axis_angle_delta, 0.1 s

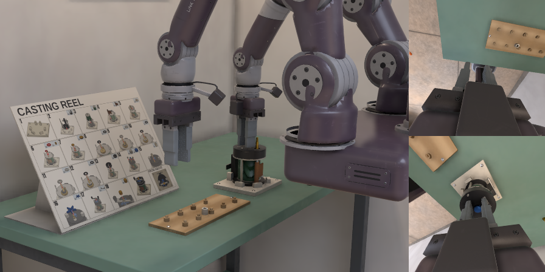R 469 -241 977, -1 0 -100, 93 -37 -1, 23. L 369 190 1033, 0 0 -100, -1 -100 0, 32. Base. Camera -401 1183 1348, 57 -80 -21, -81 -58 1

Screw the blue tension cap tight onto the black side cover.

right position: 0.0 -0.1 0.0; rotation: -0.12 0.42 -0.90 0.1; gripper: 1.2
left position: 0.0 0.0 0.0
base: 0.0 0.0 0.0
